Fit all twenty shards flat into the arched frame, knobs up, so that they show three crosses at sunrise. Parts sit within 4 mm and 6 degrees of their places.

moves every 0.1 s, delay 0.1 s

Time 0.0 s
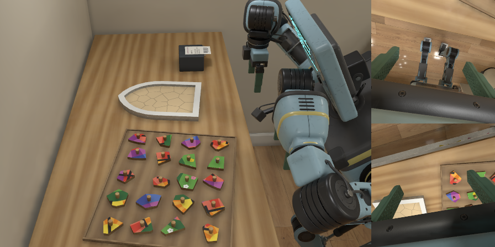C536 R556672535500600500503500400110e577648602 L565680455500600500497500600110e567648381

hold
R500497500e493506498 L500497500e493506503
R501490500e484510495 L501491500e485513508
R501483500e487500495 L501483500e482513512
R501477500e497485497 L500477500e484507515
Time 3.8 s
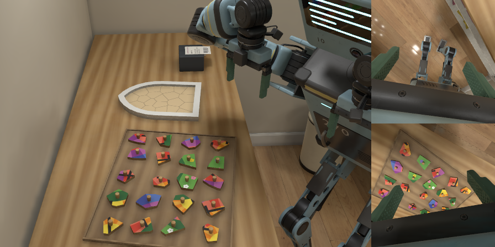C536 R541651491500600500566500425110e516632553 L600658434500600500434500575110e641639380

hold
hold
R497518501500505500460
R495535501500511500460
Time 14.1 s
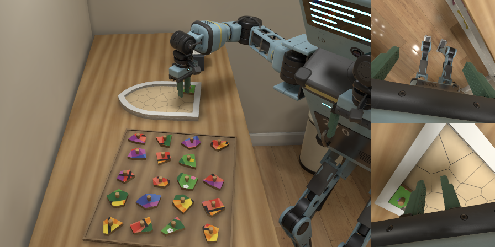C536 R498714580501600501431501427027e559667624 L600658434500600500434500575110e641639380

R486500446500518500500
R486499446500518500500
R485499446500518500500
R486500446499518500500
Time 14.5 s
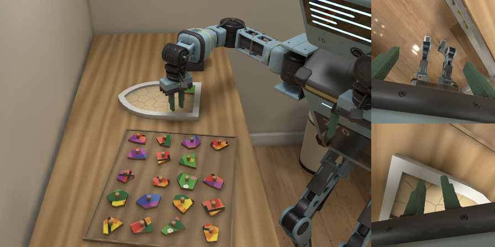C536 R491714556500600501414501449027e541665613 L600658434500600500434500575110e641639380

R486500447499519500500
R487501451500518501500
R489504459500517501500
R491506469500516500500e483499476
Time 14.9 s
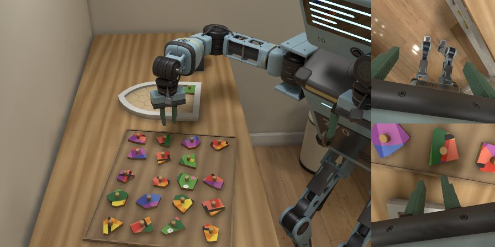C536 R484715531500600500403500477027e523665594 L600658434500600500434500575110e641639380

R494506480500512500500e490498485
R497505489500507501500
R499503496
R500501499499501500500
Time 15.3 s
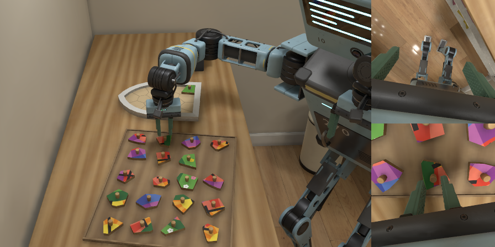C536 R482717524500600501400500492027e520665590 L600658434500600500434500575110e641639380

hold
hold
R500504501
R500509502
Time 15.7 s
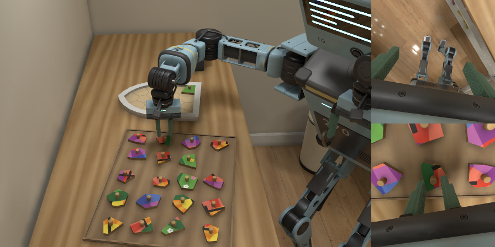C536 R482718524500600500400500493027e520665590 L600658434500600500434500575110e641639380

R500511502
R500510500
R500507500
R500504500
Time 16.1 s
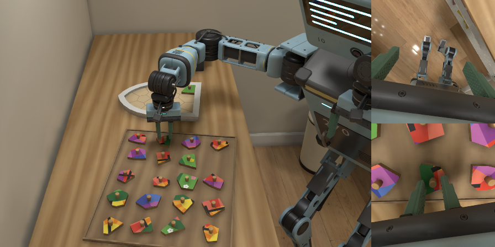C536 R482722524500600500400500493027e520666590 L600658434500600500434500575110e641639380

R500502500
hold
hold
R500500500500500500480
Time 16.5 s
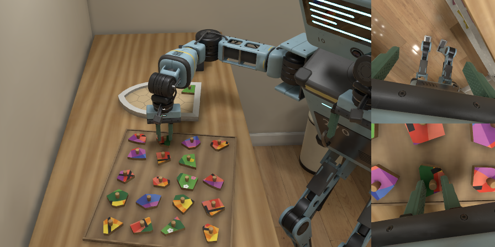C536 R482723524500600500400500493027e520666590 L600658434500600500434500575110e641639380

hold
hold
hold
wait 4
R500490500
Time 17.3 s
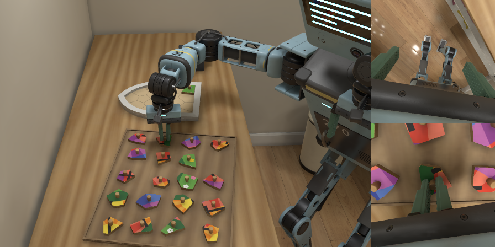C536 R482723524500600500400500493011e520666590 L600658434500600500434500575110e641639380

R500480501
R501476505500502500500
R502478512500503500500
R503484524500505500500
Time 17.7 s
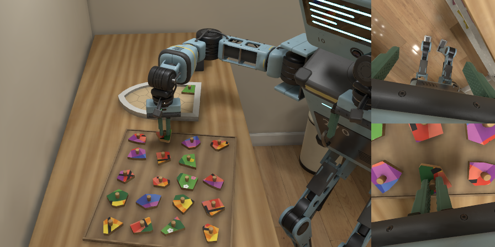C536 R482715526500600500400500495011e522665592 L600658434500600500434500575110e641639380

R504491536500506500500
R506496545500506500500
R507499550500506500500
R507500552501506500500
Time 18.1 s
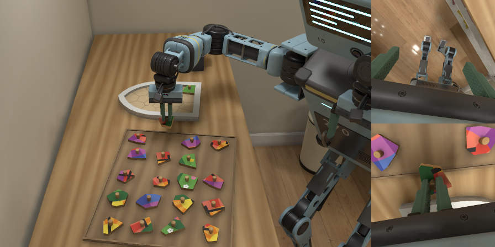C536 R484711542500600499400500503011e532665605 L600658434500600500434500575110e641639380

R507500552501506499500
R507501552500506499500e531505527
R506501552500506500500e531507524
R506500552500506500500
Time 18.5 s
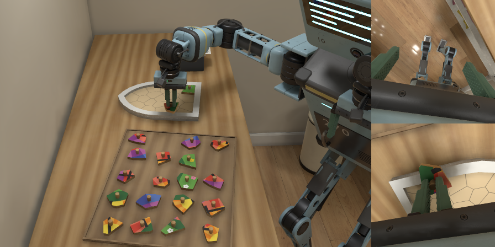C536 R488711565500600500401500512011e546666617 L600658434500600500434500575110e641640380

R507500552500506500500
R507500552501506500500
R507500552501506500500e527503513
R506500549500506500500e523505510
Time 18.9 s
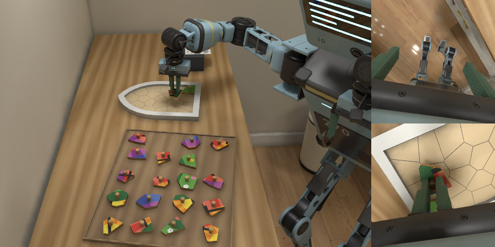C536 R491711588500600500402500521011e559667624 L600658434500600500434500575110e641639380

R506501544500505500500
R505504534501505500500
R503508523501505500500
R501512513500504500500
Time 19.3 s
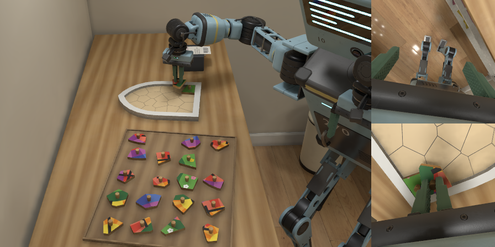C536 R493712605500600500404500529011e566668626 L600658434500600500434500575110e641639380

R500515506500502500500
R500510502
hold
hold
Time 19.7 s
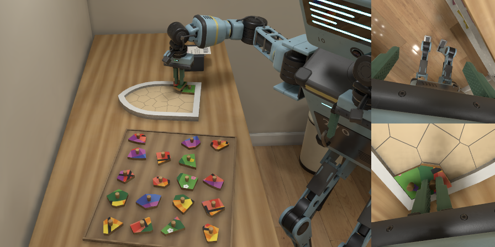C536 R493717607500600500405500532011e567668627 L600658434500600500434500575110e641639380

hold
R500501500
R500503500
R500504501
R500505501
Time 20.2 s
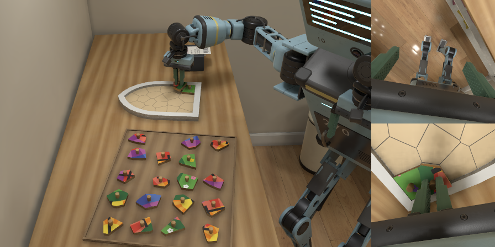C536 R493718607500600500405500532011e567668627 L600658434500600500434500575110e641639380

R501505500
R501505500e500504500
R501504501
R502503501
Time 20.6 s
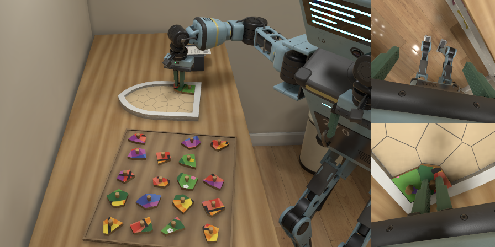C536 R494720607500600500405500532011e568669627 L600658434500600500434500575110e641639380

R502503501
hold
R500501500
hold
